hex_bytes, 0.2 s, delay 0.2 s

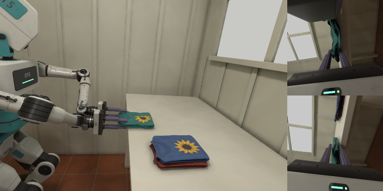R -67 412 787, 99 3 13, -3 100 0, 30. L -84 413 920, 99 3 12, -3 100 -1, 30. Base. Camera 434, 3 29 96, 100 -9 0

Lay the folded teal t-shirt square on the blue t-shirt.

7FE81F801800800800DC87FF823800800800800DD9800800800
